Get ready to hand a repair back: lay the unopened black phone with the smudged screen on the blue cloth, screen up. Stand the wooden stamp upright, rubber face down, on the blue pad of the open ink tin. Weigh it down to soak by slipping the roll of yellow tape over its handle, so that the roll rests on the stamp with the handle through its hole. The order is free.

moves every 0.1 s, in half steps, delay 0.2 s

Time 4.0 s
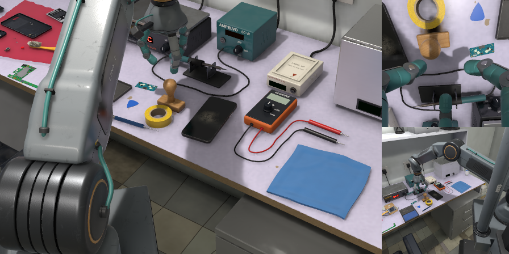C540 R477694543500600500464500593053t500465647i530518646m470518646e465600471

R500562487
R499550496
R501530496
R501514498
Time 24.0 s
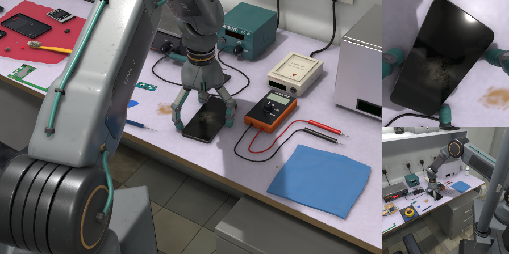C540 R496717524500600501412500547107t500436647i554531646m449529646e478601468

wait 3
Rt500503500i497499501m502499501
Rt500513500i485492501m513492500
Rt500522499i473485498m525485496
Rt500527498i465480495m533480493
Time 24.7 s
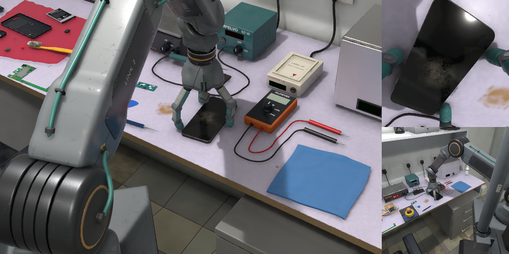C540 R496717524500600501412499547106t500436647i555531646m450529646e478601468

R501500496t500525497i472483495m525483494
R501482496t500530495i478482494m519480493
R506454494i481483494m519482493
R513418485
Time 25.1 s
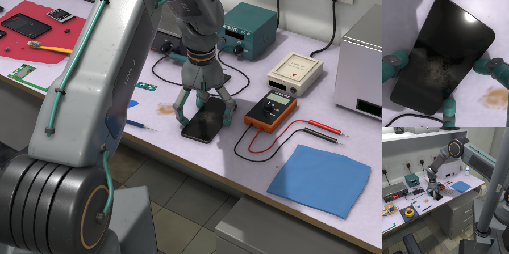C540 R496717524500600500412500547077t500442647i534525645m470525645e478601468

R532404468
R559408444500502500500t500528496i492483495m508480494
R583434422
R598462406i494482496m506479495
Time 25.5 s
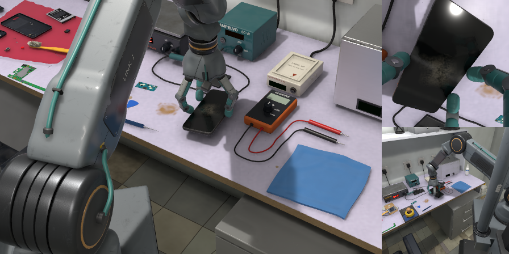C540 R498708522500600501412500547066t500444646i524525644m479526644e478594464

R605482400498502499500
R608494397498504499500i494481496m505478495
R608496395
R608498395i495480496
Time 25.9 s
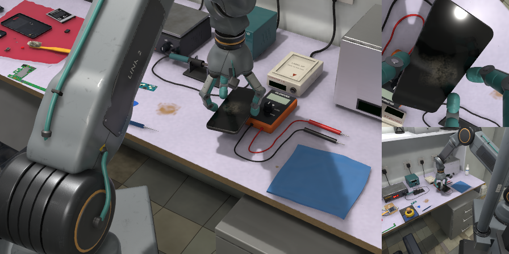C540 R512700509500600501412499548066t500444646i523525644m479525644e486585455

R608496395500502500500
R608498397
R604504402500502500500i496480496m504478495
R596518407498504499500
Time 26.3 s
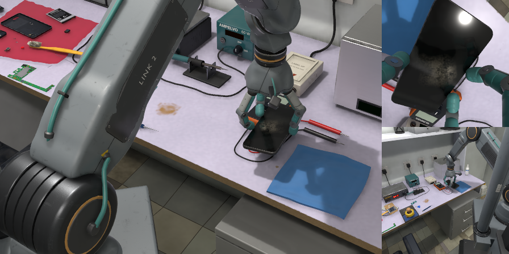C540 R530700492500600500413499549065t500444646i523524645m479525644e496582446

R576534424
R551548447i498480496m503478495
R528544471
R511530487501500498500
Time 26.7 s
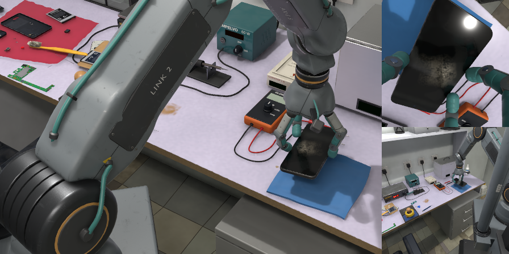C540 R546702477499600500414499550065t500443646i523524645m479524644e507583438

Rm502477495
hold
Ri499479496
Ri492485495m509483494
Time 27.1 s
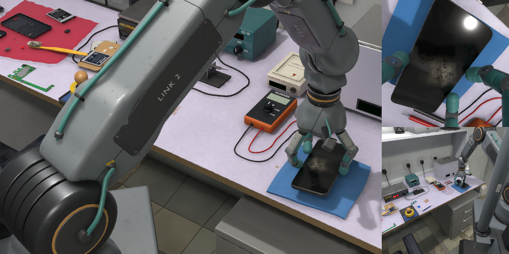C540 R550709474500600500414500551065t500443646i523524645m479524644e511587438

R501498498
R501514498
R503528499
R501538498
R501532498
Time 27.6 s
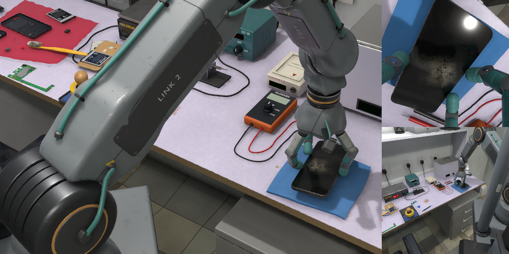C540 R550710474500600500414500551065t500443646i523524644m479524644e511588438

R499522497
hold
hold
hold
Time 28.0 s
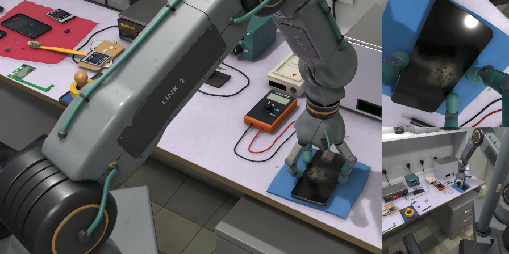C540 R550715474500600500414500551065t500443646i522524644m479524644e513592440

hold
Rt500522498i493492497m509491496
R498498499t500508500i498496499m502495499
Rt500499500i501500500m499500500
R498492499t500496500i504501500m496500500
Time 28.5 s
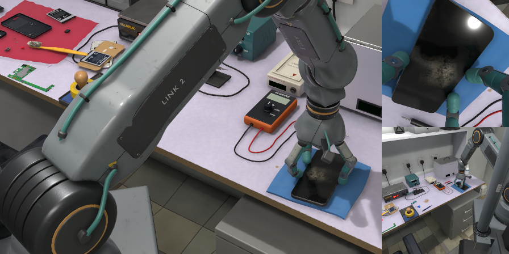C540 R550715474500600500414500551065t500444646i521525644m480526643e513592440

R499470497t500494500i506502501m494502501
R499442497t500485500i529512502m471510503
R499406496t500480500i536512502m464512503
R496384494t500488500i529508501m470508501
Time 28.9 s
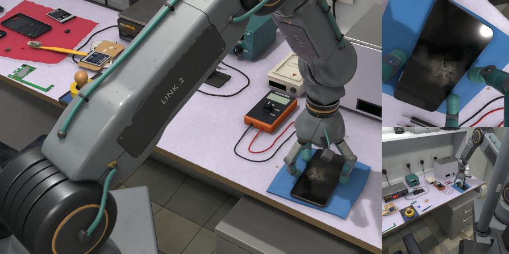C540 R550713474500600500414500551074t500438646i526527644m475527644e512591439

R484378484t500499500i515502500m484503499
R470388471t500507500
R459414463i502499500m497499500
R458440461
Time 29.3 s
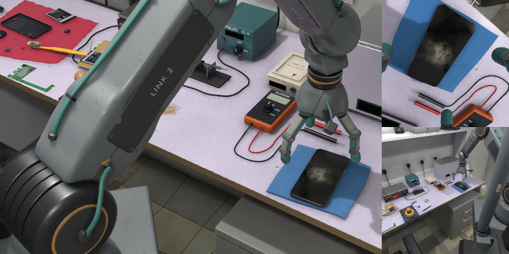C540 R549696473500600501414500551126t500425647i560536647m441536647e507580435

R470466471
hold
hold
R499498497
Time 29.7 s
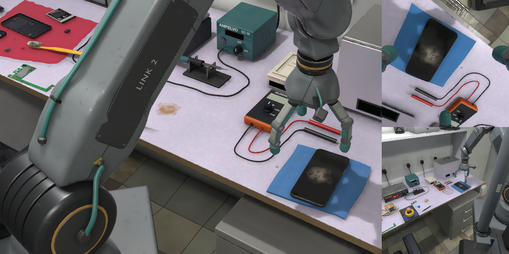C540 R543686467500600501414500551125t500429646i561536647m439535647e500570428

hold
hold
hold
hold
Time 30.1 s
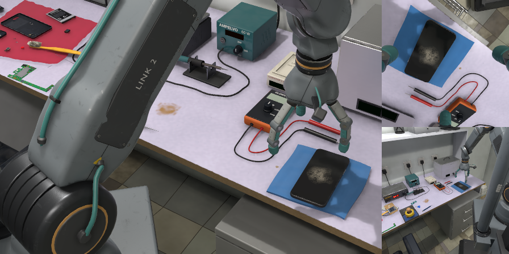C540 R543686467500600500414500551125t500429646i561536647m439535647e500569428

hold
hold
hold
hold
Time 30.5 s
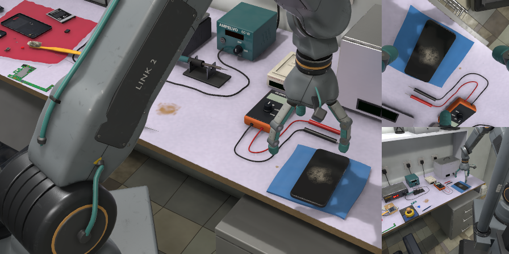C540 R543686467500600500414500551125t500429646i561536647m439535647e500570428

done
